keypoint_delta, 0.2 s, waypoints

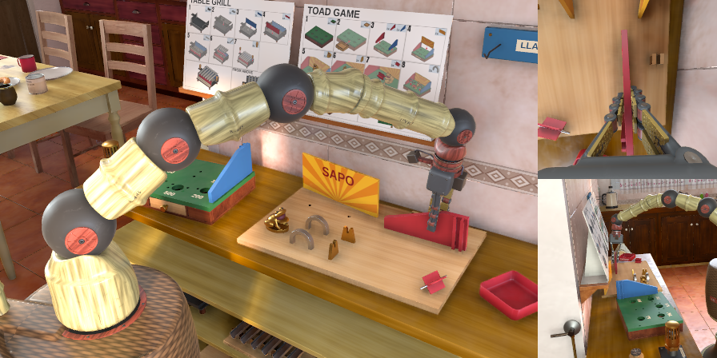R 365 754 1184, -4 98 19, 57 -13 81, 11. Base. Camera 829, -3 46 89, 100 6 0

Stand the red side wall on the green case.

R499500499507499510494502491 B500500500
